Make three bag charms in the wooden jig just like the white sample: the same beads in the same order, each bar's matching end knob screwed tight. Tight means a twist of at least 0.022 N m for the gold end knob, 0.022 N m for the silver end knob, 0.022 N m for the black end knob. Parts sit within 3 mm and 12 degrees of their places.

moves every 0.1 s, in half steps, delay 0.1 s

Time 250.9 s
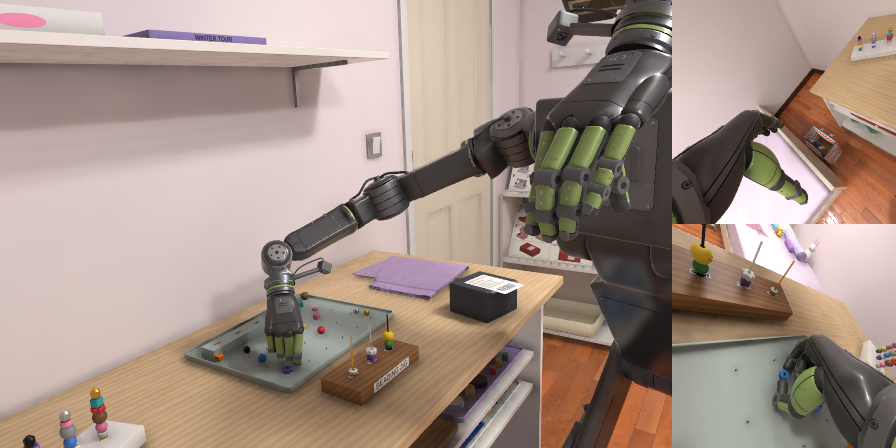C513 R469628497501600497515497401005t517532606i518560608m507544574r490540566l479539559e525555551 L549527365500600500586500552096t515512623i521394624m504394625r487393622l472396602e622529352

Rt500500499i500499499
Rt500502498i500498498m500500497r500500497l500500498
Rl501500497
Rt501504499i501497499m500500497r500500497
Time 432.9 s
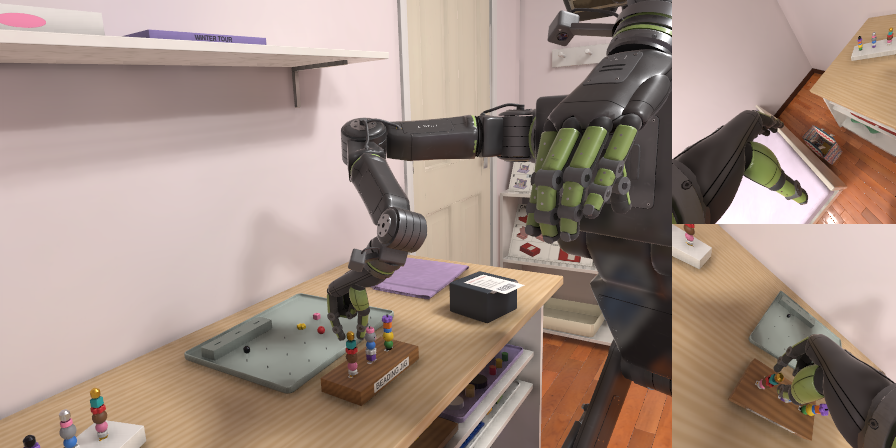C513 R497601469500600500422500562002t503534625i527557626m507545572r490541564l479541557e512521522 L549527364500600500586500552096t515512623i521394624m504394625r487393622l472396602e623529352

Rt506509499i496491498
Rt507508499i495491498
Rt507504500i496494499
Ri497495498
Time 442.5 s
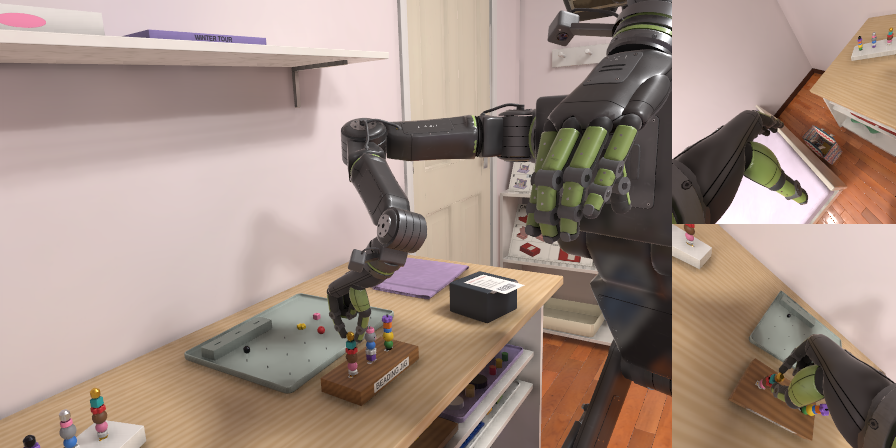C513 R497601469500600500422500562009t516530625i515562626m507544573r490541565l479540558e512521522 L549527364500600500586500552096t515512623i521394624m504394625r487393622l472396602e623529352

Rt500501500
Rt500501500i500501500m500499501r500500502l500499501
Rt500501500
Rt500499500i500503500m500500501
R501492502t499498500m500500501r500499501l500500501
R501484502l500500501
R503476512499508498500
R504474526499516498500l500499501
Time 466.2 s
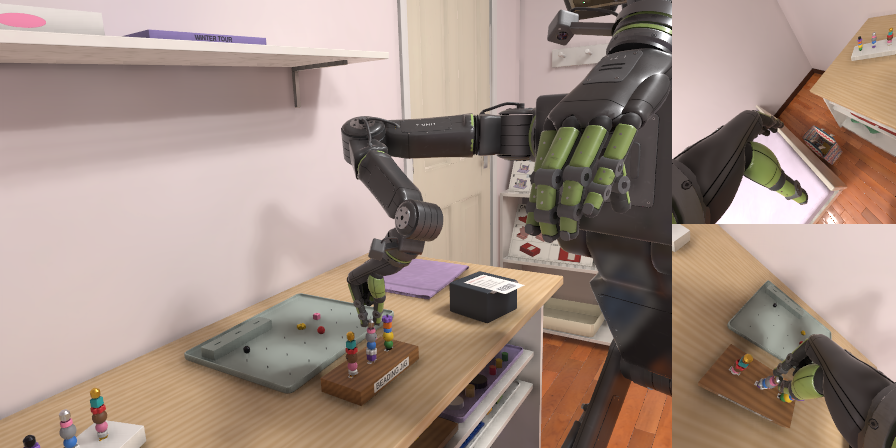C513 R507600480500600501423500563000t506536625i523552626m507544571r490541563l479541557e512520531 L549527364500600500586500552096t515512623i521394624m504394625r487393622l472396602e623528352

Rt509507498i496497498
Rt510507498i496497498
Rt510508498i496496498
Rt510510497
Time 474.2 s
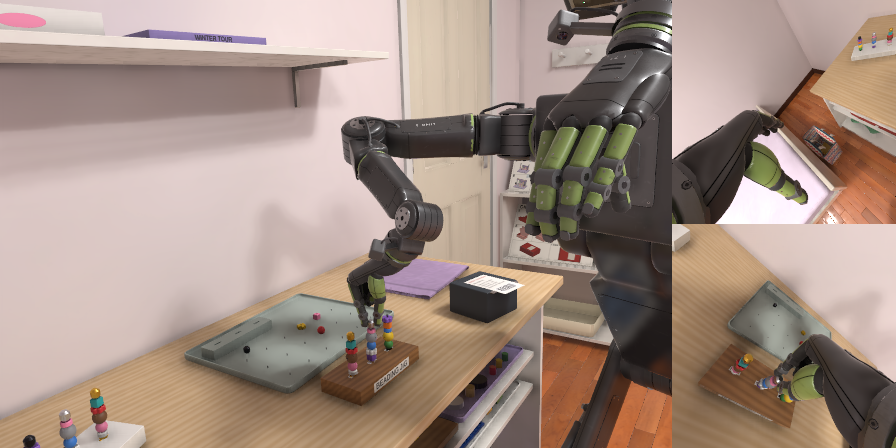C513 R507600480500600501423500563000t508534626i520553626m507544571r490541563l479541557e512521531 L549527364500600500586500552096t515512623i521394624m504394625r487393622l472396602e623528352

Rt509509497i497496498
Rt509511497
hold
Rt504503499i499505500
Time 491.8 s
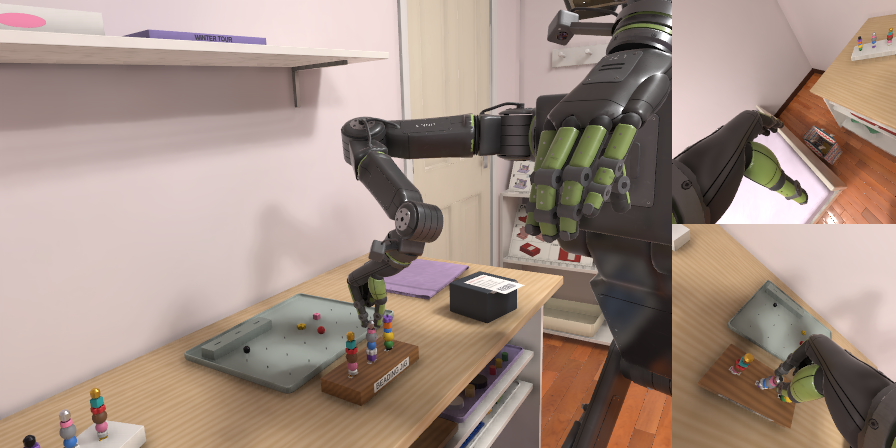C513 R507600480500600501423500563001t510533626i519554626m507544571r490541563l479541557e512521531 L549527364500600500586500552096t515512623i521394624m504394625r487393622l472396602e623528352

Rt509511497
hold
Rt504501499i499506500
Rt502498499i499508500
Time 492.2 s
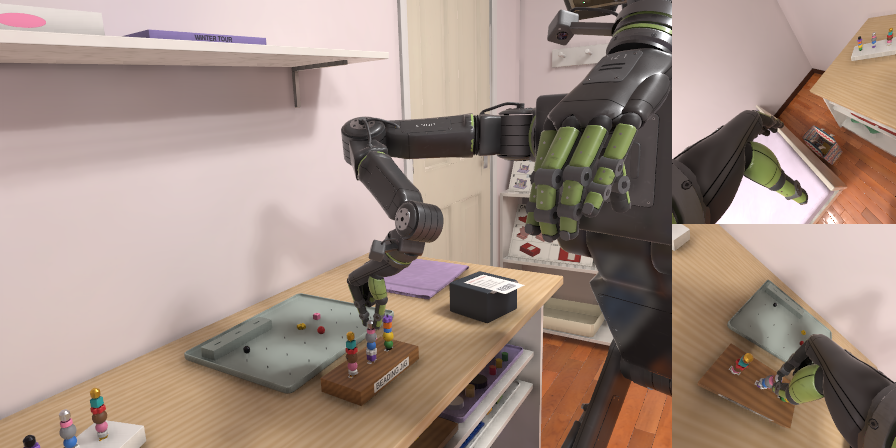C513 R507600480500600501423500563003t515531626i516555626m507544571r490541563l479541557e512521531 L549527364500600500586500552096t515512623i521394624m504394625r487393622l472396602e623528352

Rt500498499
Rt495499500i504505500
R501498502t490502500i508501500
Rt488505500i511496500
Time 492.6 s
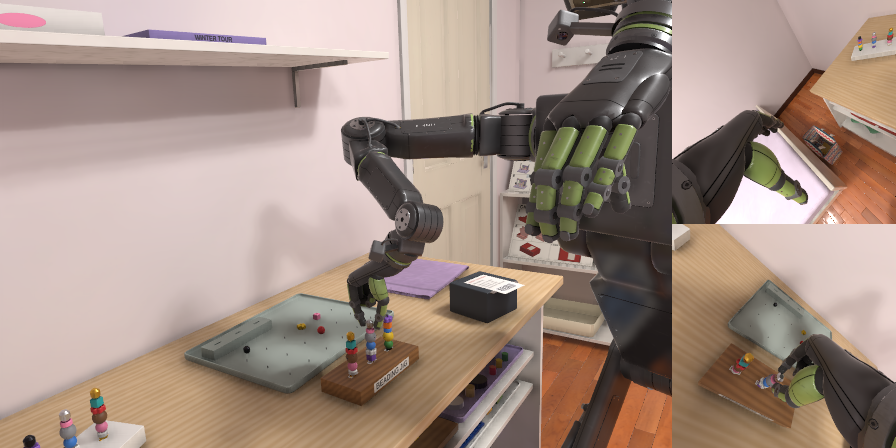C513 R507601480500600501423500563007t509531625i521562627m507544571r490541563l479541557e512521531 L549527364500600500586500552096t515512623i521394624m504394625r487393622l472396602e623528352

Rt492507500i508494500
Rt498507500i503493500
Rt504509499i497492498
Rt508509499i495490498
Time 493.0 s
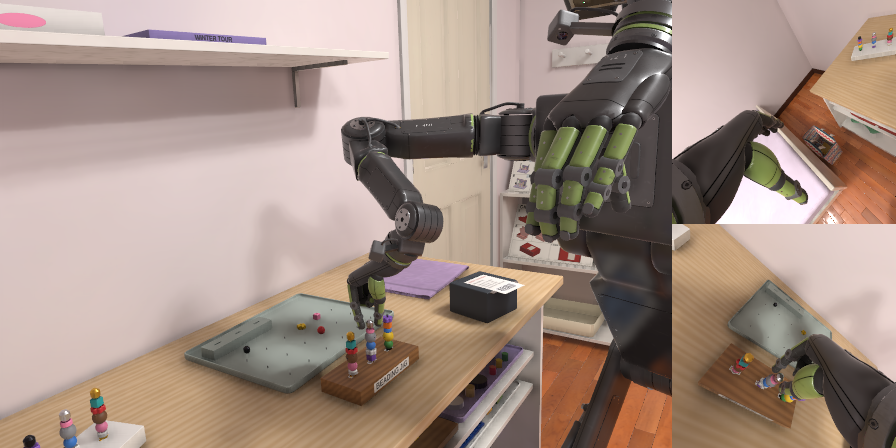C513 R507601480501600501423500563000t505538625i526554627m507544571r490541563l479541557e512521531 L549527364500600500586500552096t515512623i521394624m504394625r487393622l472396602e623528352

Rt508505499i496494498
hold
Rt507504499i497495498
Rt507505499i496494498
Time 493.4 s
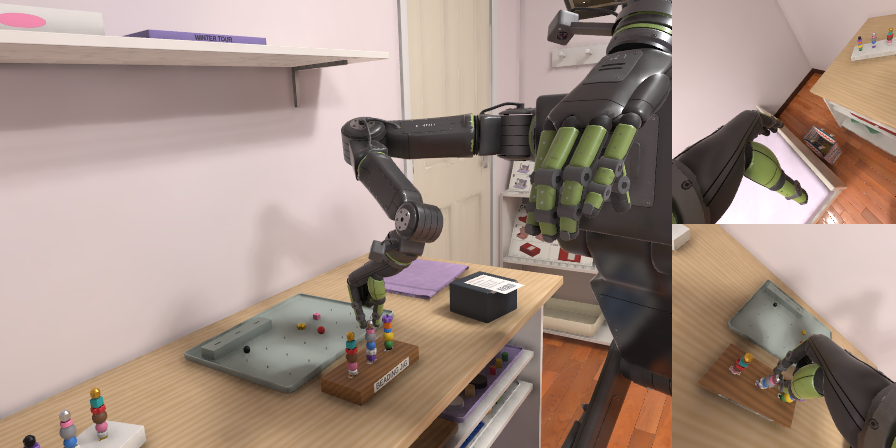C513 R507601480500600501423500563000t508538625i523555627m507544571r490541563l479541557e512521531 L549527364500600500586500552096t515512623i521394624m504394625r487393622l472396602e623528352

Rt508505498
Ri496494498
Rt508507497i497493497
Ri497493497
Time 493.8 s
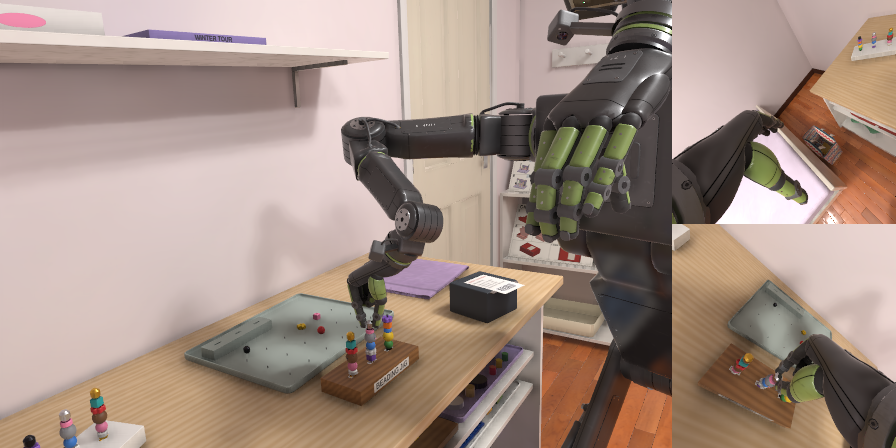C513 R507601480500600501423500563000t512535625i518557627m507544571r490541563l479541557e512521531 L549527364500600500586500552096t515512623i521394624m504394625r487393622l472396602e623528352

Rt506508498
Rt503499500i498502500
Rt502495500i499505500
Rt501494500i499506500
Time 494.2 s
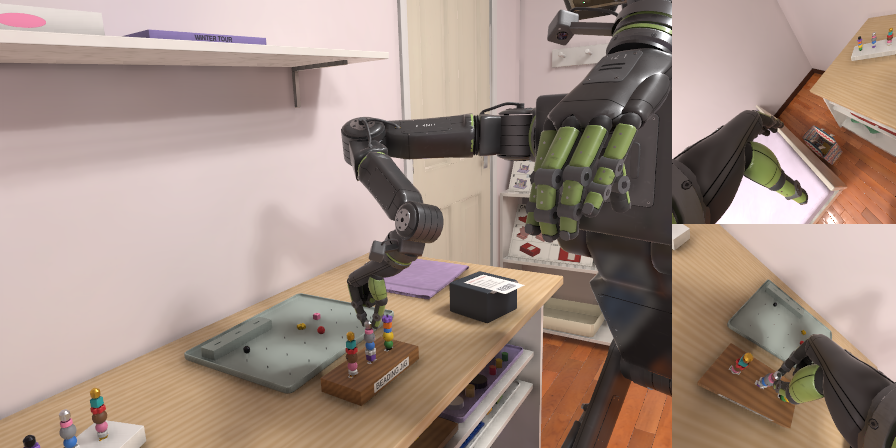C513 R507601480500600501423500563003t515534625i516559626m507544571r490541563l479541557e512521531 L549527364500600500586500552096t515512623i521394624m504394625r487393622l472396602e623528352

Rt498496500i502504500
Rt493500500i507501500
Rt489504500i511497500
Rt489506500i510495500
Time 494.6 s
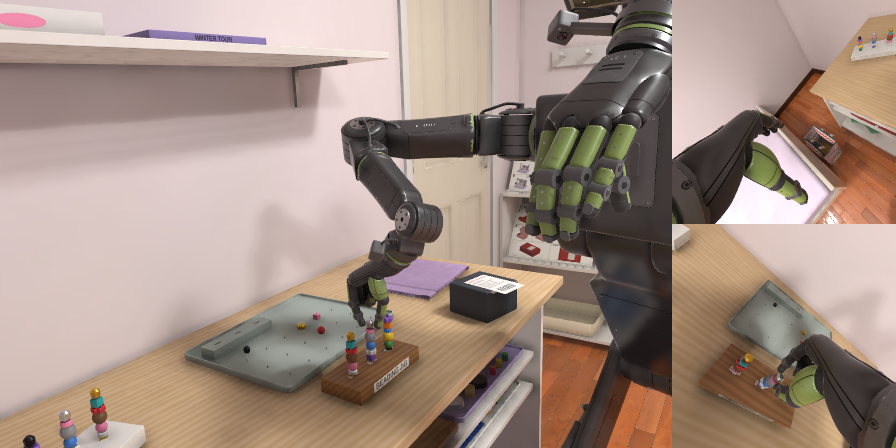C513 R507601480500600501423500563007t509531625i522561626m507544571r490541563l479541557e512521531 L549527364500600500586500552096t515512623i521394624m504394625r487393622l472396602e623528352

Rt495507500i505494500
Rt502508500i499492499
Rt507509499i495490498
Rt508506500
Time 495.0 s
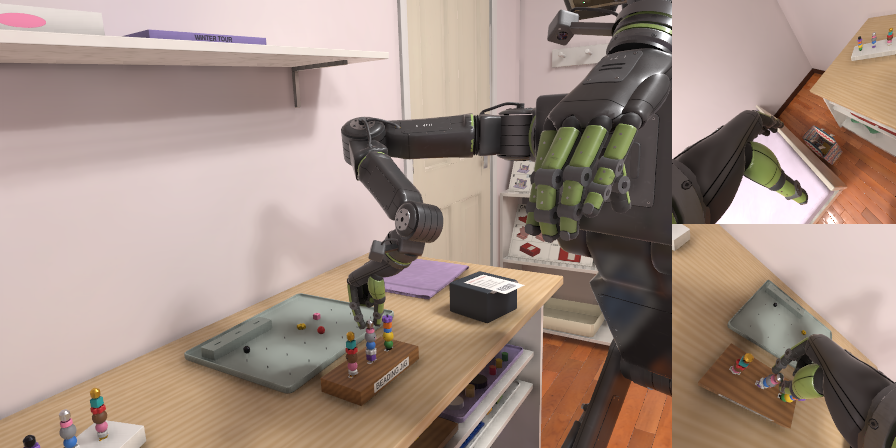C513 R507601480500600501423500563000t505539625i526554626m507544571r490541563l479541557e512521531 L549527364500600500586500552096t515512623i521394624m504394625r487393622l472396602e623528352

Ri496494499
Rt507504499
Rt507505499i496495498
Rt509505498i496494497
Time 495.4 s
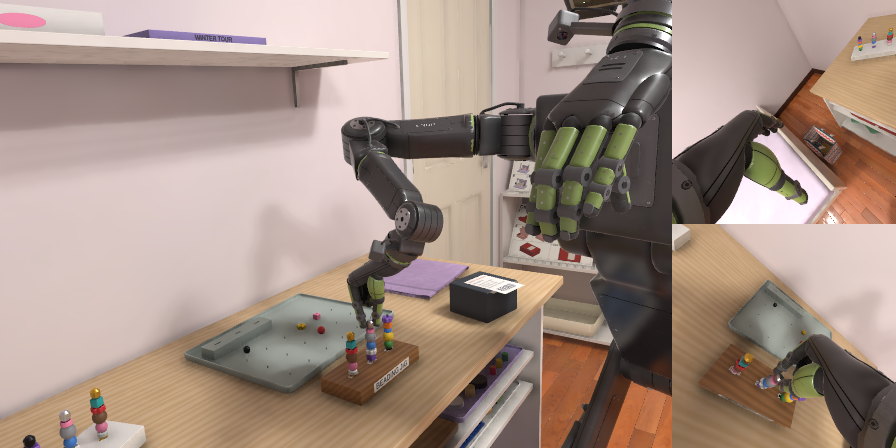C513 R507600480500600501423500563000t506538625i523555627m507544571r490541563l479541557e512521531 L549527364500600500586500552096t515512623i521394624m504394625r487393622l472396602e623528352

Ri496494497
Rt510506498i496494498
Rt510507498
Ri498493498
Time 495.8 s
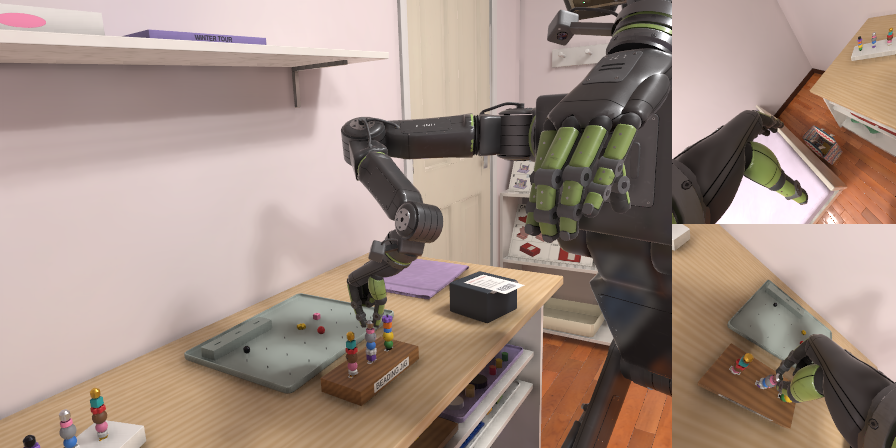C513 R507601480501600501423500563000t513537625i517556627m507544571r490541563l479541557e512521531 L549527364500600500586500552096t515512623i521394624m504394625r487393622l472396602e623528352

R500498500498500501500t504506498
Rt502501499i500498499
Rt502495500i499505500
Rt502492501i499508501
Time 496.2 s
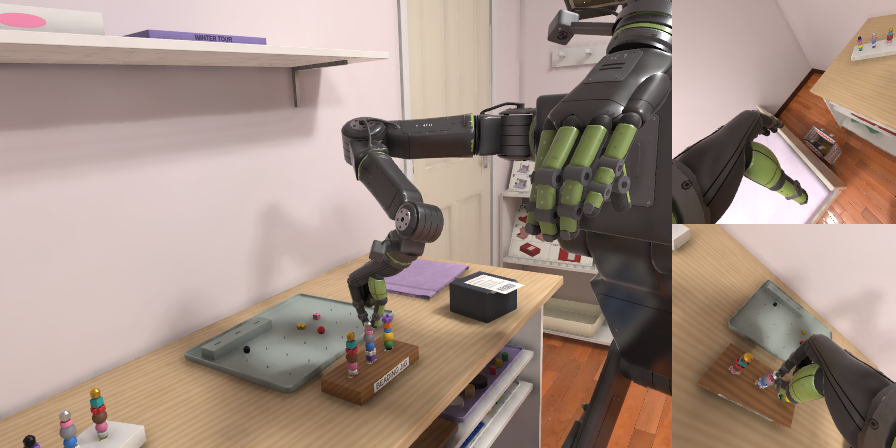C513 R507601481500600501423500563000t514536624i516556626m507544571r490541563l479541557e512521531 L549527364500600500586500552096t515512623i521394624m504394625r487393622l472396602e623528352

hold
hold
Rt499499500i500501500
hold
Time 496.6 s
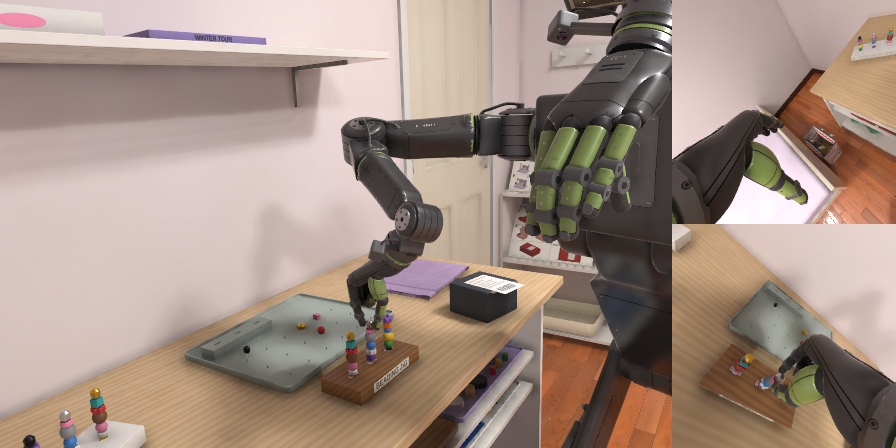C513 R507601480500600501423500563008t516530625i515562627m507544571r490541563l479541557e512521531 L549527364500600500586500552096t515512623i521394624m504394625r487393622l472396602e623528352

Rt501500500
Rt500500499i500501499m500500502r500500501l500499501
Ri500504499m499499503r500500502
Rl500500501
Ri500500499r500500502l500500501
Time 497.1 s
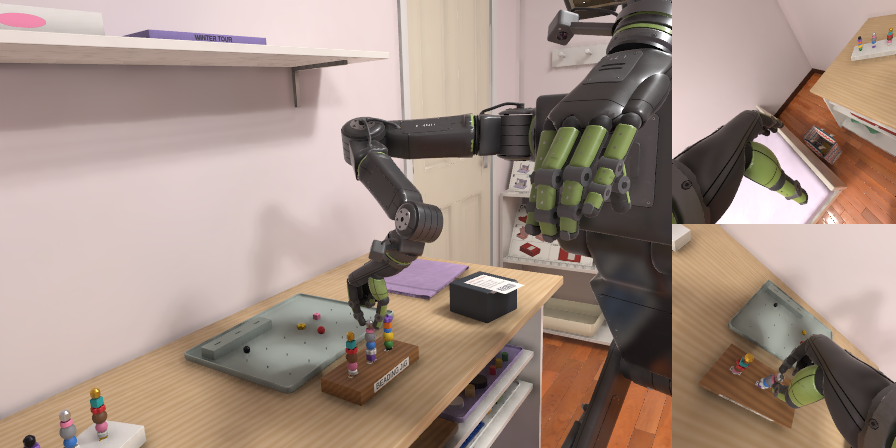C513 R507601480500600501423500563009t516530624i515565626m506544574r490540565l479540558e512521531 L549527364500600500586500552096t515512623i521394624m504394625r487393622l472396602e623528352

R503494501t500498500i500500499
R503486501
R494478506500496500500l500499501
R481474512500490500500
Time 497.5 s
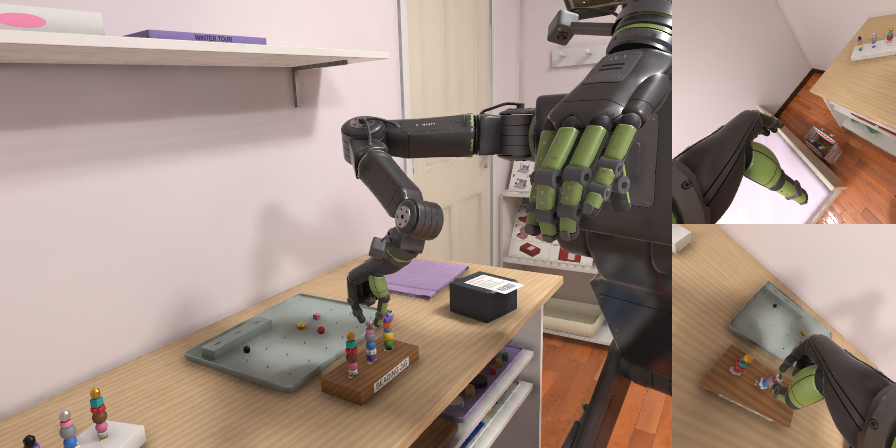C513 R506598480500600501422500563011t515528624i516564625m506543574r490540566l478540559e513520532 L549527364500600500586500552096t515512623i521394624m504394625r487393622l472396602e623528352

R459482521500484500500
R435496532500478500500
R412510544500474500500
R396518552500472500500
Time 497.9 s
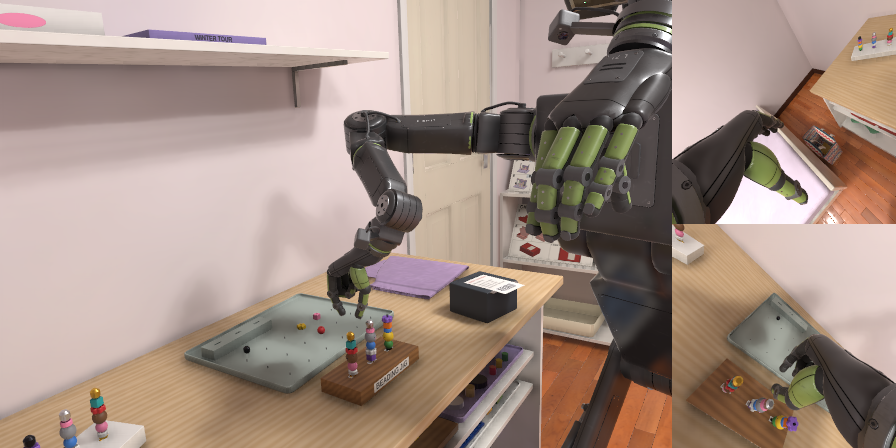C513 R493597487501600501413500550011t515528624i516564625m506543574r490540566l478539559e515518543 L549527364500600500586500552096t515512623i521394624m504394625r487393622l472396602e623528352

R386524556500472500500
R383528558499474503500
R385530557499474503500e510506522
R386532556499472503500
